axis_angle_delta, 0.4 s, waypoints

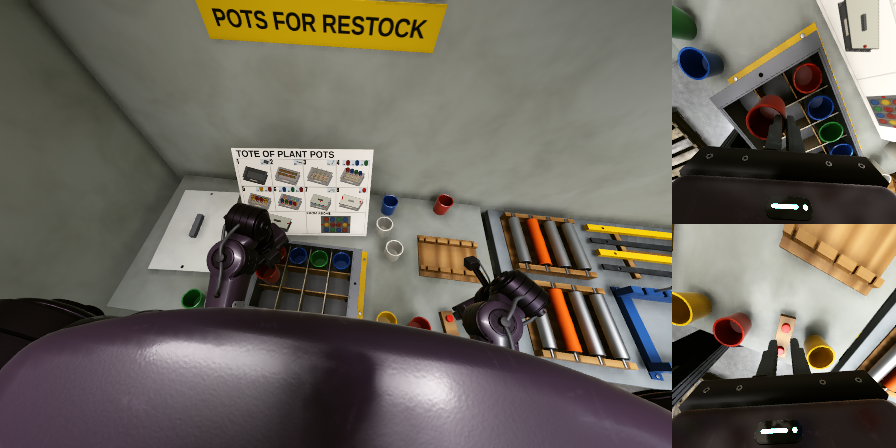R 268 -298 115, 1 1 -100, 50 -86 0, 18. L 327 209 151, 0 1 -100, 82 -57 -1, 6. Base. Camera 118 9 753, 50 7 -86, 13 -99 0

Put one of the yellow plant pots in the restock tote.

right position: -2.0 -6.6 -1.7; rotation: -0.01 0.02 -1.00 15.0
left position: 1.2 -6.4 0.0; rotation: -0.03 0.01 -1.00 10.2; gripper: 0.0
base: 0.0 0.0 0.0
